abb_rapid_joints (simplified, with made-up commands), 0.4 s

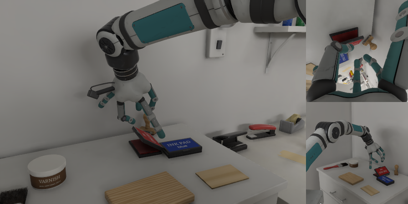R joints -66 54 49 -30 66 97, 479 651 976, 50 0 -87, 81 -37 46, 37, tips 0 -27 147, 113 -37 129, 16 22 146, -16 22 146, -113 -37 129. Torso joints 608. Camera -162 411 1202, 92 28 -27, 29 -96 0
MoveAbsJ [-65.7,54.0,49.4,-29.8,66.3,97.1], v10, fine, tool0;
g_MoveTo 37.2;
Set_thumb [0.0,-26.5,146.7];
Set_index [112.6,-36.6,129.1];
Set_middle [15.6,21.6,146.4];
Set_ring [-15.6,21.6,146.4];
Set_little [-112.6,-36.7,129.3];
Set_torso [608.4];

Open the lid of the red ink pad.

MoveAbsJ [-68.1,61.6,39.5,-31.3,76.4,113.3], v100, fine, tool0;
g_MoveTo 37.6;
Set_thumb [0.0,-26.5,147.0];
Set_index [112.9,-36.8,128.8];
Set_middle [15.8,22.0,146.6];
Set_ring [-15.8,21.9,146.6];
Set_little [-112.9,-36.9,129.0];
